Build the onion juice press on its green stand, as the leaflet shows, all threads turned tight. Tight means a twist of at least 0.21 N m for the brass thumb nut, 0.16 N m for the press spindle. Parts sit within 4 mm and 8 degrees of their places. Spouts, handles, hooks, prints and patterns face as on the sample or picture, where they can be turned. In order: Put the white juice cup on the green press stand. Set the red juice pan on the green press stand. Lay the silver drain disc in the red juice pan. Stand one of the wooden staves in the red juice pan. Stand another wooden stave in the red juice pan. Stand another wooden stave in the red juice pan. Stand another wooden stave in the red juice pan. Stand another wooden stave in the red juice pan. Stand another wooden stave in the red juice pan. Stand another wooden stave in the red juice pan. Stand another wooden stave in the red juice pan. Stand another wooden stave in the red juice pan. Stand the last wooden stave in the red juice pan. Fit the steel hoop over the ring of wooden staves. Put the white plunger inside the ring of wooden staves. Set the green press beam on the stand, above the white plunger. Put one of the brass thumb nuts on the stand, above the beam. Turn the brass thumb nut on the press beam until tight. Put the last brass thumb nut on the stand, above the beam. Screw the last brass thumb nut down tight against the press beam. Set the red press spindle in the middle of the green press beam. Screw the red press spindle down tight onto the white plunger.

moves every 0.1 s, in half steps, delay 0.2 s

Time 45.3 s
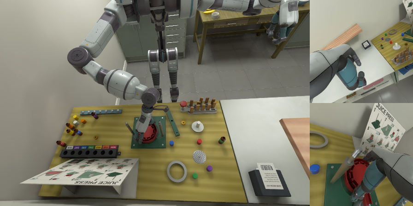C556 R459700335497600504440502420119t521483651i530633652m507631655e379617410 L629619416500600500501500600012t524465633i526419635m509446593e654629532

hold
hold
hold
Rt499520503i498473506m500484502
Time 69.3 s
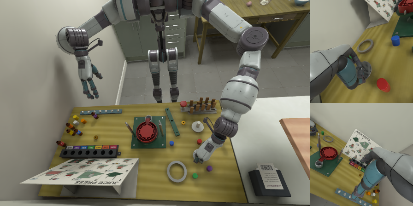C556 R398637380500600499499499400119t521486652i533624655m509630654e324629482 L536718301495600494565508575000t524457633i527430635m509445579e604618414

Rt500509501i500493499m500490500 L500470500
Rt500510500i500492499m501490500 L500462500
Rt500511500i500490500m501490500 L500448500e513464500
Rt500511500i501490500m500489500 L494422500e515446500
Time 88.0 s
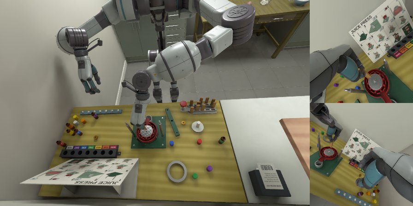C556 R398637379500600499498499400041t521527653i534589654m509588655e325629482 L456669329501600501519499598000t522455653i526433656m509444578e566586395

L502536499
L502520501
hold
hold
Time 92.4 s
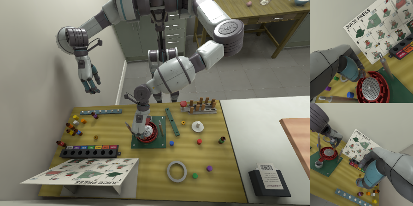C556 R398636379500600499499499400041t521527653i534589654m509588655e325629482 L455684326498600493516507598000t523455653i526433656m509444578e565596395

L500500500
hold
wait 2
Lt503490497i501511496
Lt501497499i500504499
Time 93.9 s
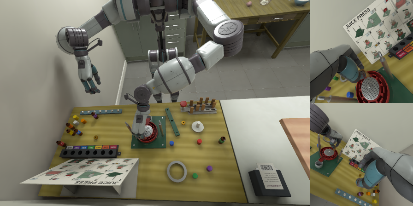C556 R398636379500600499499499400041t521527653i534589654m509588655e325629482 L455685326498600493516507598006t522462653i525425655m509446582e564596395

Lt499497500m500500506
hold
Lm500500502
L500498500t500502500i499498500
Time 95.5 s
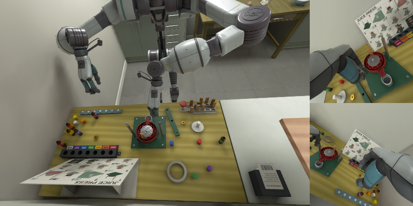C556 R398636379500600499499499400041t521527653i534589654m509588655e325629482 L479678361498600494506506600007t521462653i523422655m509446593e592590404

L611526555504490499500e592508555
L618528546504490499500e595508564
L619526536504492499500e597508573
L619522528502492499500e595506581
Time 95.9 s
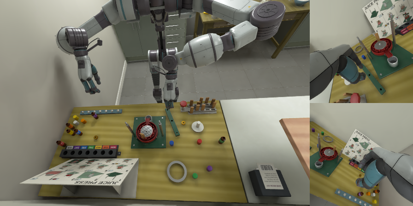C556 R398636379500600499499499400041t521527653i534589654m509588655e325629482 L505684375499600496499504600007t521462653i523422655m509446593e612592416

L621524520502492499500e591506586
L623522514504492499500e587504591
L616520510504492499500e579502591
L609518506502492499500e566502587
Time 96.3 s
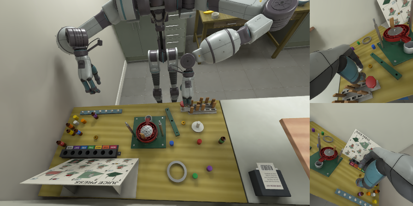C556 R398637379500600499499499400041t521527653i534589654m509588655e325629482 L531689379499600499493501600007t521462653i523422655m509446593e632593434

L594514501501494498500e552500576
L575512500502494499500
L554508500
L538506499
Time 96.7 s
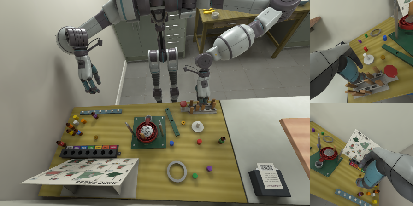C556 R398636379500600499499499400041t521527653i534589654m509588655e325629482 L548691379500600500489500599007t521462653i523422655m509446593e644594451

L519504499500498500500
hold
hold
hold
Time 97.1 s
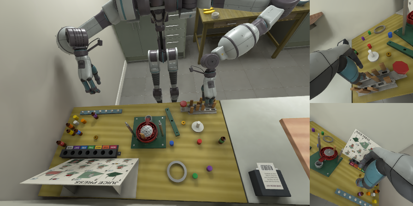C556 R398636379500600499499499400041t521527653i534589654m509588655e325629482 L553692379499600500487500599007t521462653i523422655m509446593e646594456

hold
L500498500
hold
L498498499
hold
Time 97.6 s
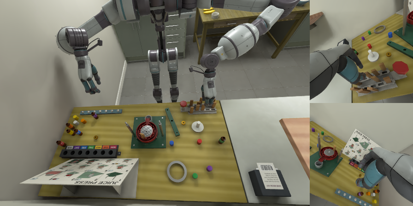C556 R398636379500600499499499400041t521527653i534589654m509588655e325629482 L553692379500600500487500599007t521462653i523422655m509446593e646594456

hold
hold
L501514502500504500500
L501528504501508498500
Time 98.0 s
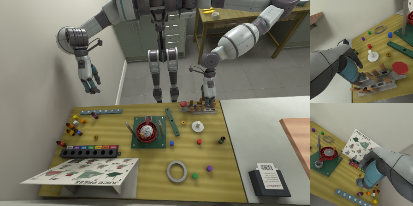C556 R398636379500600499499499400041t521527653i534589654m509588655e325629482 L553692379500600500487500599007t521462653i523422655m509446593e646594455

L499536504e498510493
L498538501500504500500e495510490
L500534500e494510492
L500524500e495508494
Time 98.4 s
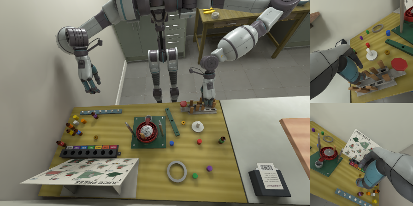C556 R398636379500600499499499400041t521527653i534589654m509588655e325629482 L553698380500600500491500600007t521462653i523422655m509446593e646596454

L500514500
hold
L500500500
Lt500499500i500502500
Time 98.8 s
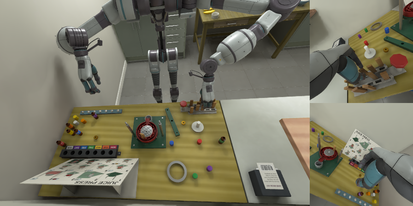C556 R398636379500600499499499400041t521527653i534589654m509588655e325629482 L553702380500600500492500600007t521462653i523422655m509446593e645598453

Lt500496500i500505500
hold
Lt500496500i501506500
Lt500496500i501505500
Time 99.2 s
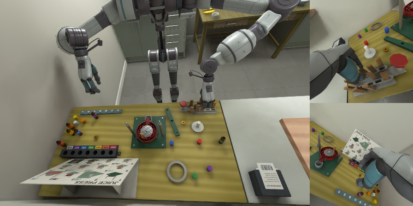C556 R398636379500600499499499400041t521527653i534589654m509588655e325629482 L553702380500600500492500600004t521460653i524425655m509446593e645598453

Li501506500
Lt500496500i501506500
Lt500498500i500503499
Lt501493498i501508497m500500497
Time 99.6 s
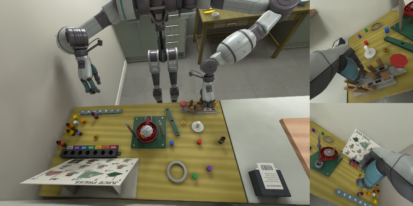C556 R398636379500600499499499400041t521527653i534589654m509588655e325629482 L553702380500600500492500600000t521456653i525431656m509446593e645597453

Lt501488495i502512494m500501496
Lt502484495i502510495m500500496
Lt502481495i503515495m500500496
Lt502484496i503517495m500500496
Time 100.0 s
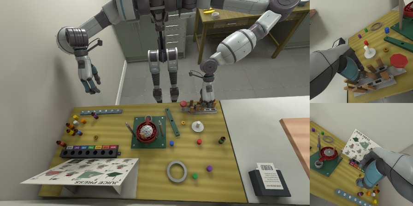C556 R398636379500600499499499400041t521527653i534589654m509588655e325629482 L553702380500600500492500600000t521456653i525433655m509446590e645598453

Li503519494m500500496
hold
Lm500500496
hold
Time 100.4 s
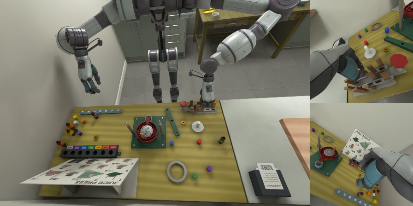C556 R398636379500600499499499400041t521527653i534589654m509588655e325629482 L553702380500600500492500600000t521454653i526432656m509446585e645598453

L500496500m500500496
L499486502
L500476500m500499498
L500468500
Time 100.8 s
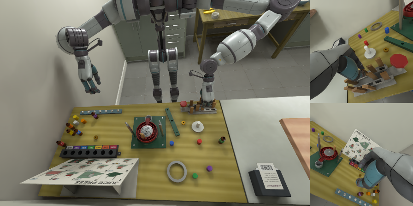C556 R398636379500600499499499400041t521527653i534589654m509588655e325629482 L553702380500600500492500600000t521454653i526432656m509446580e645597454

L499462502500500500500
L500454500
L500436500e508472515
L498412499e513464521
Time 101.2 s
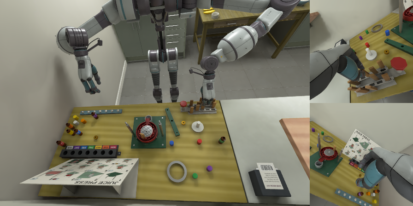C556 R398636379500600499499499400041t521527653i534589654m509588655e325629482 L553694380500600500492500600000t521454653i526432656m509445579e647595456

L484396499t504485495m500499500e504458507
L460396502500496500500e487458479
L427418501500494500500e462460438
L396460500502492499500e435468397
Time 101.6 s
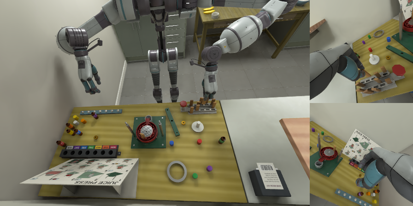C556 R398636379500600499499499400041t521527653i534589654m509588655e325629482 L551675380500600499491501600000t521454653i526432656m509445579e647587457

L377492500502490499500e409480372
L371504498500490500500e395488370
L371508497500490500500e385494375
L375508491500490500500e379500384
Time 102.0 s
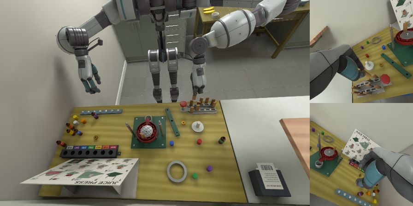C556 R398636379500600499498499400041t521527653i534589654m509588655e325629482 L525668380500600500484500599000t521454653i526432656m509444579e630582433

L379504478500490500500e376502398
L382504462500490500500e376504412
L390502444500488500500e380506428
L401500428500488500500e390506442
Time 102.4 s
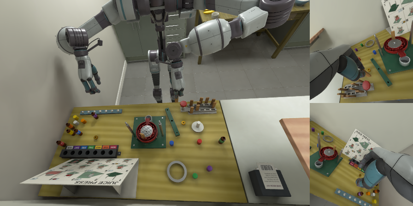C556 R398636379499600499498499400041t521527653i534589654m509588655e325629482 L499669376500600500476500597000t521454653i526432656m509444579e603582411

L413502415499490502500e401508453
L425498404498490501500e411508463
L436494395498490501500e417508471
L441494390498490501500e420510476
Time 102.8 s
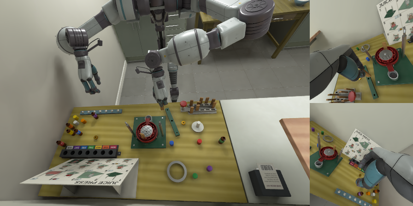C556 R398637379500600499498499400041t521527653i534589654m509588655e325629482 L481669361500600501469499595000t521454653i526432656m509444579e581583400

L445500391498490501500e421512478
L450502397498492501500t505485495e422514481
L460514413498494499500e433520486
L473534437498494501500e448530491
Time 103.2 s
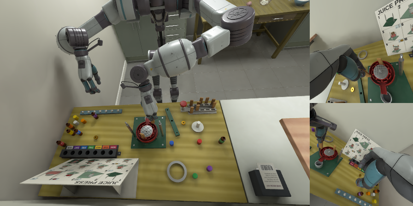C556 R398636379500600499498499400041t521527653i534589654m509588655e325629482 L467669336500600501461499592000t522454653i526432656m509444579e563586395

L486546464e470532495
L499542483e488526498
L504528493
L505512497
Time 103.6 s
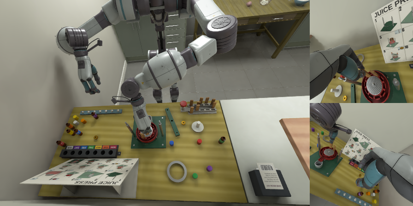C556 R398637379500600499498499400041t521527653i534589654m509588655e325629482 L462676327500600501458499591000t522454653i526432656m509444579e555592393

hold
hold
hold
hold
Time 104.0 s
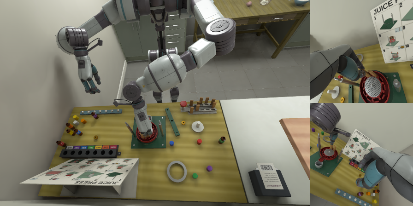C556 R398636379500600499499499400041t521527653i534589654m509588655e325629482 L462678326500600500459500591000t522454653i526432656m509444579e555592393

hold
L502504501
hold
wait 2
L499502498497492497500
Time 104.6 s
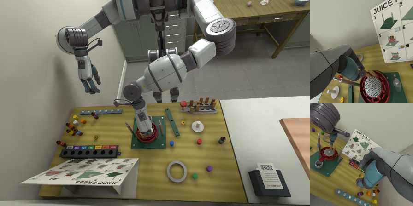C556 R398636379500600499499499400041t521527653i534589654m509588655e325629482 L463679326500600500459500591000t522454653i526432656m509444579e555593393

L497504497494486494500
hold
hold
hold
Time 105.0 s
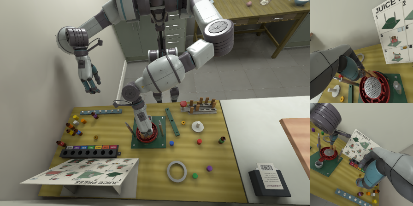C556 R398636379500600499499499400041t521527653i534589654m509588655e325629482 L462679326503600497453504588000t522454653i526432656m509444579e552593393

hold
hold
L500504500500498500500t506485496
L499508498
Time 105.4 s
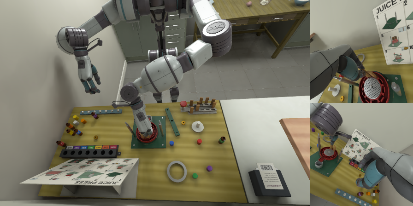C556 R398636379500600499499499400041t521527653i534589654m509588655e325629482 L463679326503600497453504588000t522454653i526432656m509444579e552593393

L498512499
L500510500
L500500500
L502490501
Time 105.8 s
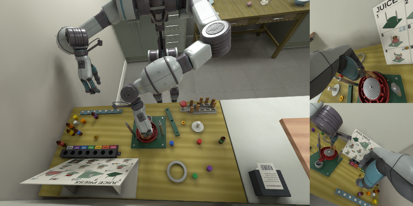C556 R398636379500600499499499400041t521527653i534589654m509588655e325629482 L462680326503600497452504588000t523454654i526432656m509444579e551594393

hold
hold
hold
L500500500
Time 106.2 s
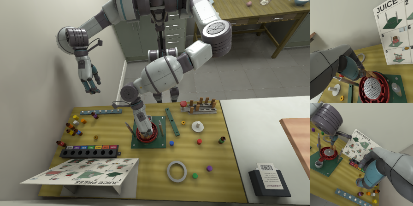C556 R398636379500600499499499400041t521527653i534589654m509588655e325629482 L463679326503600497452504588000t523454654i526432656m509444579e552594393

L500496500
L500490500
L500490500
L500494500
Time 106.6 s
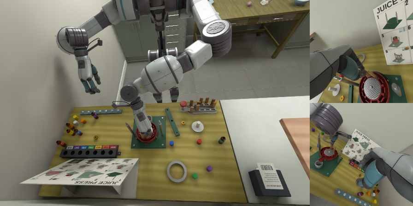C556 R398636379500600499499499400041t521527653i534589654m509588655e325629482 L463679326503600497452504588000t523454654i526432656m509444579e552593393

L500498500
hold
hold
hold
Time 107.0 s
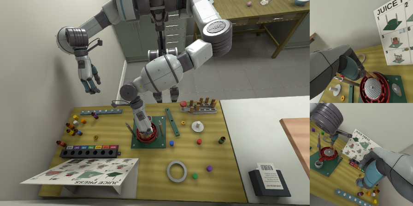C556 R398636379500600499499499400041t521527653i534589654m509588655e325629482 L462677326503600497452504588000t523454654i526432656m509444579e552593393

L499504502499506498500
L497506503497516497500
L497508503497514497500
L498508501
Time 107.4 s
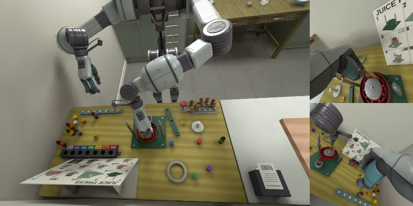C556 R398636379500600499499499400041t521527653i534589654m509588655e325629482 L462678326504600496457505590000t523454654i526432656m509444579e553593393

L498510499500502500500
L498512499
L500512500
L500510500t503484495
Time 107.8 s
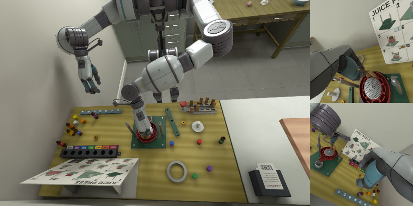C556 R398636379500600499499499400041t521527653i534589654m509588655e325629482 L462680326504600495460506591000t523454654i526432656m509444579e553594393

L500508500
L500508500
L500510500e496498499
L500512500
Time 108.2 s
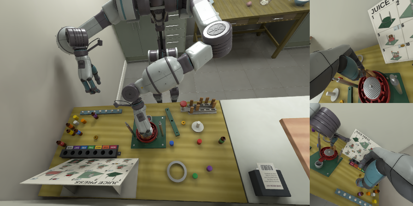C556 R398636379500600499499499400041t521527653i534589654m509588655e325629482 L462682326504600495460506591000t523454654i526432656m509444579e553595393

hold
hold
hold
Lt503490497i501511496
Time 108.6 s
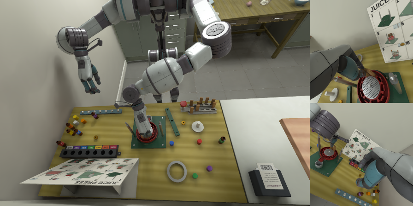C556 R398636379500600499499499400041t521527653i534589654m509588655e325629482 L462684326504600495460506591000t523454654i526432656m509444579e552595393

Lt501498499i500503499
Lt500501500i500499500
hold
Lt500501500
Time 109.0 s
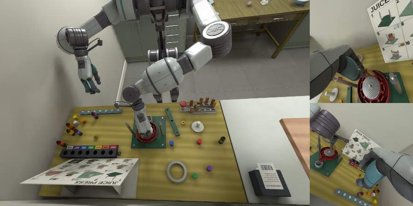C556 R398636379500600499499499400041t521527653i534589654m509588655e325629482 L462684326504600495460506591000t523456654i526431656m509444579e552595393

Li500499500
Lt501504500i500497500
Lt500507499i499490499m500501505
Lt499505500i498493499m500500507
